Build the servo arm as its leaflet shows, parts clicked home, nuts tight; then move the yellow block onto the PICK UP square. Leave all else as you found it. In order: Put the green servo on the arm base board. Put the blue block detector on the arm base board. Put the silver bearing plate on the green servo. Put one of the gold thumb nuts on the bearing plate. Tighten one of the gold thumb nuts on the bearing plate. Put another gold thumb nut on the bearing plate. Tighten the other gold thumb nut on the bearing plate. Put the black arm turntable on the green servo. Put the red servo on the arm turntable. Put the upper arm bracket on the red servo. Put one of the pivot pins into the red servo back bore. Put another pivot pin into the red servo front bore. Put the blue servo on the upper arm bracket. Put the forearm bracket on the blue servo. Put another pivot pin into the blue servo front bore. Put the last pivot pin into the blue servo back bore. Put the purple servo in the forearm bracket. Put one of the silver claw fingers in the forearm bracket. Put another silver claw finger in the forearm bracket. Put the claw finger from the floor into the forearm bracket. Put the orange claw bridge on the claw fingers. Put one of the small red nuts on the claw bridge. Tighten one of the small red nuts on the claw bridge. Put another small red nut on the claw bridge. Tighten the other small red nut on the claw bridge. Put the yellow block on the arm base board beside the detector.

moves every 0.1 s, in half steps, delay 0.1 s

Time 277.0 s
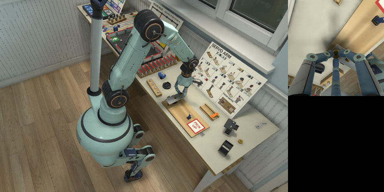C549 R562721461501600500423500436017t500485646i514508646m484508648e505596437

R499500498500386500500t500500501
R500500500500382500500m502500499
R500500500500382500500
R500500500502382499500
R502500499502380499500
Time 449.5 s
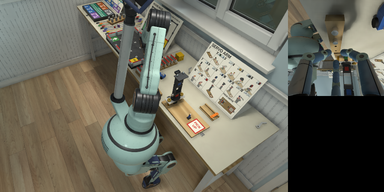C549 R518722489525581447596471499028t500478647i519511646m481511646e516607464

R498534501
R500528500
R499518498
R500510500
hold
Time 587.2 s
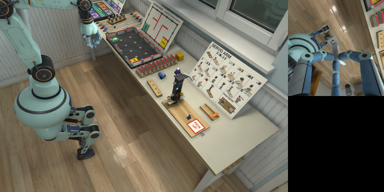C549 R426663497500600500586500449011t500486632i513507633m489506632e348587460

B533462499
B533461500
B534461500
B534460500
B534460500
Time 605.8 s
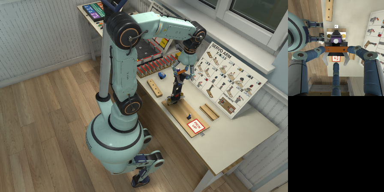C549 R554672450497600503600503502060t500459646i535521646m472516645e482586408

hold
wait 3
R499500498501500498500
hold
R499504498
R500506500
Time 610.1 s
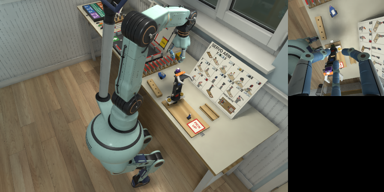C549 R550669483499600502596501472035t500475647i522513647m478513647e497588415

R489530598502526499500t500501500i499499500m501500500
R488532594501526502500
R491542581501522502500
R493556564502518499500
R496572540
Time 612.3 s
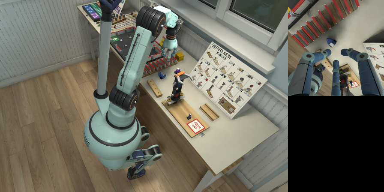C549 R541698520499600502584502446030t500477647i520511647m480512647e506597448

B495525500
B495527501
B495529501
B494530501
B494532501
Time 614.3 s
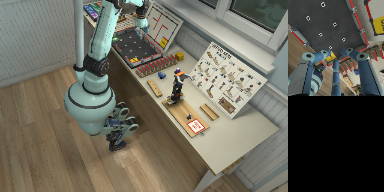C549 R495698581499600502585501447030t500477647i520511647m480512647e461597510

B494534501
B494533501
B494531500
B494529500
B495526501
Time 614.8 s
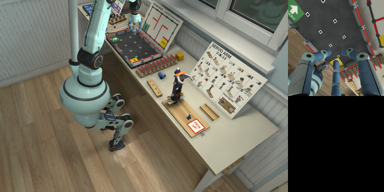C549 R482698598499600502585501448030t500477647i520511647m480512647e449597525

B496525501
B496523501
B496520500
B496517500
B497515500
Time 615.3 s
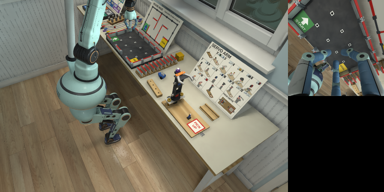C549 R474698609499600502585501448030t500477647i520511647m480512647e441597536

B498513501
B498510501
B498507500
B499504500
hold
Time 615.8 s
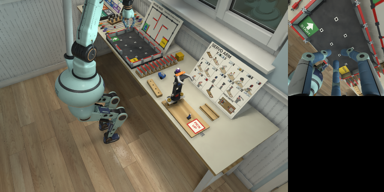C549 R470698614499600502585501448030t500477647i520511647m480512647e437597541

hold
hold
hold
hold
B501501500
B507505500
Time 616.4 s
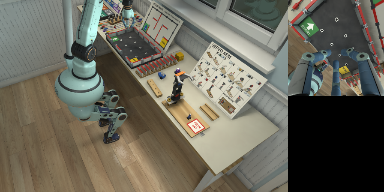C549 R470698614499600502585501448030t500477647i520511647m480512647e437597542

B515510500
B517512500
B512508500
hold
hold
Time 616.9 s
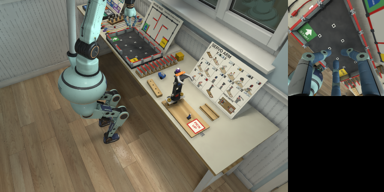C549 R474698621499600502585501448030t500477647i520511647m480512647e441597548

hold
hold
hold
hold
R496508522500506500500
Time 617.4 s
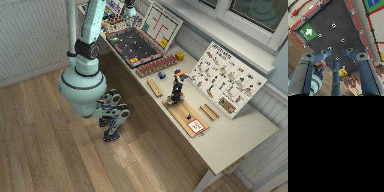C549 R474698620499600502585501448030t500477647i520511647m480512647e441597548

R492518548500514500500
R488526572498520501500
R486532587498526501500
R484536595500528500500
R483536598500528500500
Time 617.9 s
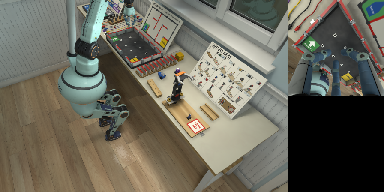C549 R471703635499600501577501436030t500477647i520511647m480512647e443604560

R484534595499528498500
R484534595501528498500
R482534596502528499500
R484534593502528499500
R483534592500526500500
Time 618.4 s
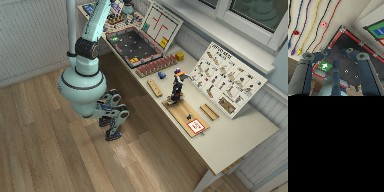C549 R466712661500600500557500418030t500477647i520511647m480512647e443622581

R485534583500524500500
R490536563502518499500
R496536538501512498500
R498540517
R500542506
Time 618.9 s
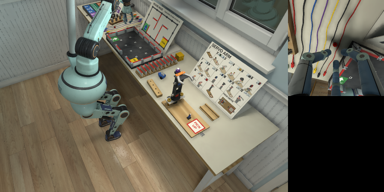C549 R463722680500600499540499408030t500477647i520511647m480512647e441646597

R500526500
R500508500
hold
hold
hold
R502514501
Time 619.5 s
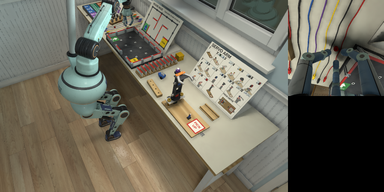C549 R462728681501600500540499408030t500477647i520511647m480512647e441648598

R503530503
R501538504
R501536502
R500530500
R500522500
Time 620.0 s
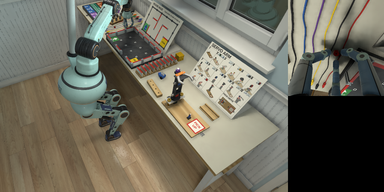C549 R463735681501600500540499408030t500477647i520511647m480512647e442652599

hold
hold
Rt500506500i495497500m506497500
Rt500512500i490494500m511494500
Ri490494500
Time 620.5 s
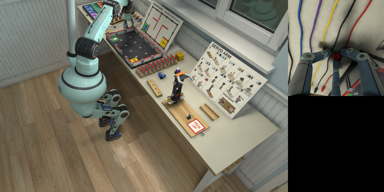C549 R463737681501600500540500408029t500478647i520511647m480511647e442653600

Rt500503499i495497498m505497498
Rt500504497i493496495m507496495
Ri493496495
Ri494497497m506497497
hold
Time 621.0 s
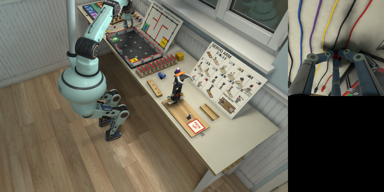C549 R463737681501600500540500408013t500486646i513507646m488507646e442653600

hold
R500480500
R502458499
R501440496
R503432489
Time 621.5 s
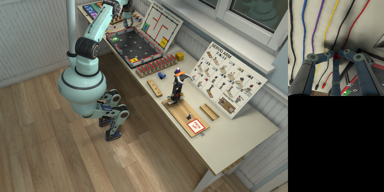C549 R463733681501600500540500408013t500486646i514507646m488507646e442651599

R514438467500502500500
R525454439500504500500
R536462410501506502500
R543466391
R548466379498506501500
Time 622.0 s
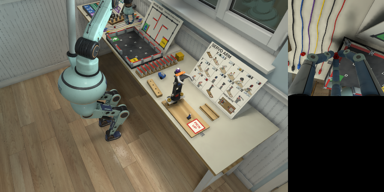C549 R468718669500600501538500407013t500486646i514507646m488507646e444631588

R550466377498506499500
R550468377498506501500
R550466377498506501500
R550466379498506501500
R550466377498506501500
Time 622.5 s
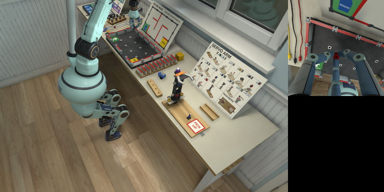C549 R480710639500600501533501406013t500486646i514507646m488507646e448609564

R550468377498506501500
R550466379498506499500
R550466379498506499500
R550466377498506501500
R551466376498506501500
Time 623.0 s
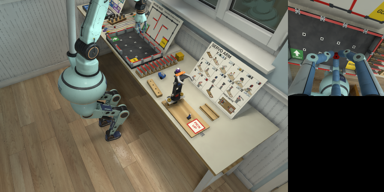C549 R495700602501600501527501404013t500486646i514507646m488507646e445597542

R552466378498506499500
R550468379498506499500
R550466379498506501500
R551466376498506501500
R553466376498506499500
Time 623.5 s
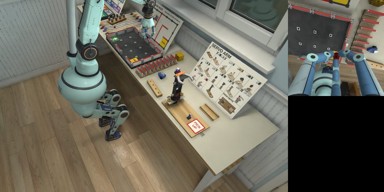C549 R509691569500600501521501402013t500486646i514507646m488507646e440592529

R554466378498506499500
R553466380
R553466376498504501500
R551466376498506499500
R552466378498506499500
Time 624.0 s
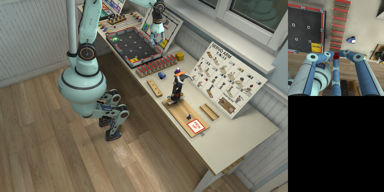C549 R523682535500600501516501401013t500486646i514507646m488507646e441591524

R553466376498506501500
R553468376498506501500
R553468376499506498500
R553466376498506499500
R551466376498506501500
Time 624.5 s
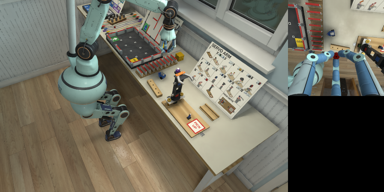C549 R537673502501600502510502401013t500486646i514507646m488507646e452595517

R551468376498506501500
R550470379498506499500
R548470387499504498500
R543474399500504500500
R531488423498504501500
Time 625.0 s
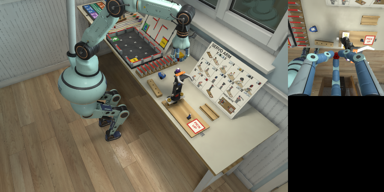C549 R550664469501600502505502400013t500486646i514507646m488507646e469607501

R520502451
R512516476
R506530490
R501532498
R500524500
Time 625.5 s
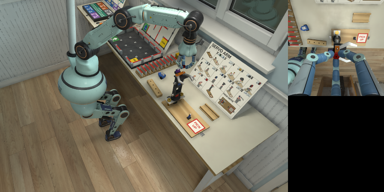C549 R555665457501600501503501400013t500486646i514507646m488507646e477617493

R500512500
hold
hold
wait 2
R504506501497502497500
R506512500495502495500
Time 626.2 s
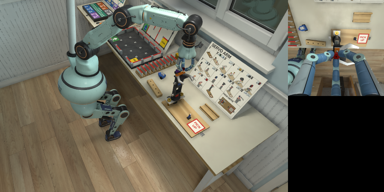C549 R555669457501600501503501400013t500486646i514507646m488507646e477616493

R504508501
R502502499498500499500i494496497m505497498
hold
hold
hold
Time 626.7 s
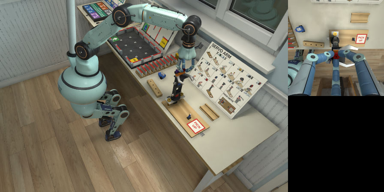C549 R556671457503600498502498400013t500486646i514507646m488507646e476614495

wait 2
R500500500501500502500
R500500500499502504500
R500504500
R500508500
R500508500
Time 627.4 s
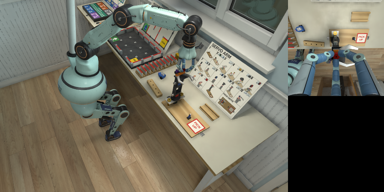C549 R556671457502600497502497400013t500486646i514507646m488507646e476615494

R500508500
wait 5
Rt500502499i497498499m503499499
Rt500501500i499500500m501500500
Rt500498500i502501500m498501500
Rt500497500i503501500m497501500
hold
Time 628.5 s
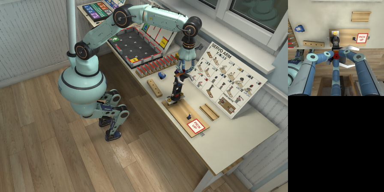C549 R556672457501600497502497400015t500485646i515508647m487508647e476615495

Ri501501500
Rt500499500m498501500
Rt500499500i500501500
Rt500498501m499501500
hold
Ri500501500
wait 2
R502480499502500501500
R502462499505492503500
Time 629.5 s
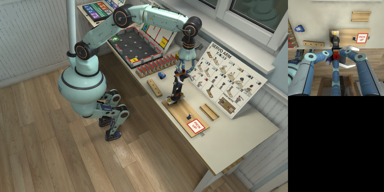C549 R556672457501600498502498400022t500481647i516510646m484509647e476615495

R502476499502450501500
R500496500502406499500t500506500i496498500m504498500
R500504500500386500500
R499502498500384500500t500506500i496497500m504498500
R500500500500382500500t500504500i496497500m505497500
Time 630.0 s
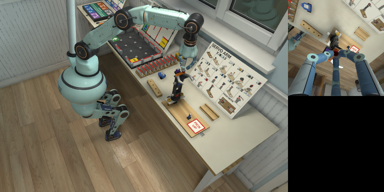C549 R557668457501600500566499425015t500486647i514508647m486508647e478617493

R500500500500384500500t500504498i497498498m504498498
R500500500500384500500t500512494i486492492m514492492
R500500500500384500500t500504498i496498498m505497498
R500500500500384500500t500508497i490494495m510494495
R500500500500382500500t500501500i498499500m502499500
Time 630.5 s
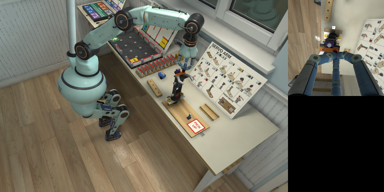C549 R557668457500600501597500525000t500492645i507504644m493504644e478618492

R500500500500382500500t500497502i504502503m497502502
R500500500499382498500i503502503
R500500500499382498500t500497501
R498500501500392500500
R500502500500432500500
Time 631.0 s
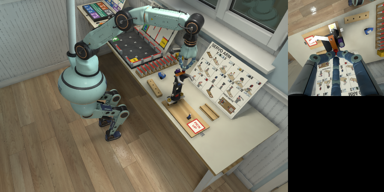C549 R557668457500600501522499598006t500489647i510506647m491506646e478618492

R500504500
R500502500500496500500
hold
hold
R500508500
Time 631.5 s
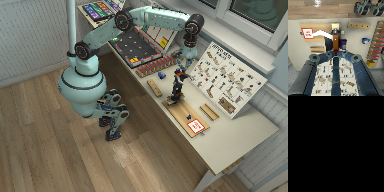C549 R557668457500600501501499600006t500489646i510506647m491506646e479618492

R500512500500508500500
R500510500498550501500
R500504500498594501500
R500504500500614500500i500500499
R500504500500620500500
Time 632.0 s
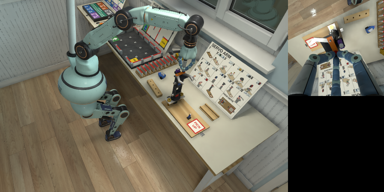C549 R557670457500600500547500589006t500489646i510505647m491506646e478618493

R500504500500620500500m499499500
R500504500500620500500i499500500
R500502500502618499500
R502502499502620499500t500500501
R502504499501620502500m499499501
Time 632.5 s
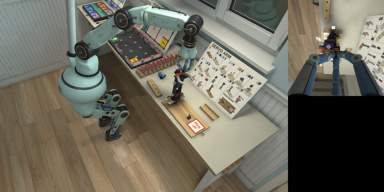C549 R557670457501600500600499508006t500489646i510505646m491506646e478617493

R500504500501618502500
R500504500500618500500
R500504500500620500500t500499500
R501504502502620499500
R501504502502618499500
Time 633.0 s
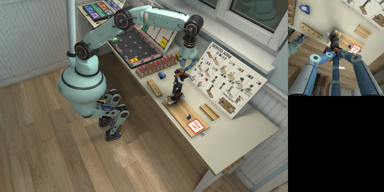C549 R557670457500600500540499409006t500490647i509505646m490505647e478617493

R500504500500618500500i500500501
R502504499501620502500
R502504499501620502500m501500500
R500504500500618500500t500499500i501501500
R501504502500618500500i501502500m501500499
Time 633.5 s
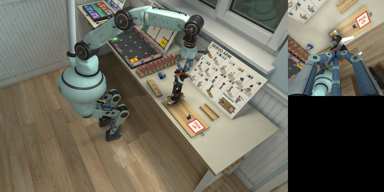C549 R557670457500600500444500417006t500489647i509504647m490505647e478618493

R501504502500620500500t500501500
R500504500501620502500t500501500
R500502500501610502500i500502501
R500496500500570500500
R500492500500516500500i500502501m500499500
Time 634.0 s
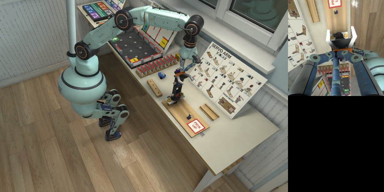C549 R557670457499600500402500518006t500489647i510505646m491506646e478618493

R500492500500454500500
R502496499500406500500i500499500
R500500500500384500500
R500500500500380500500
R500500500502382499500
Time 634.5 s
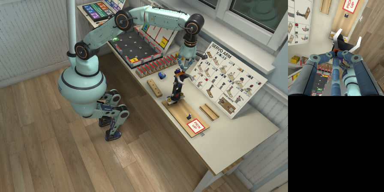C549 R557668457500600499411499454006t500489647i510506647m490505646e478618493

R500500500502382499500
R500500500499382498500
R500500500499382498500
R500500500500382500500
R500500500500382500500
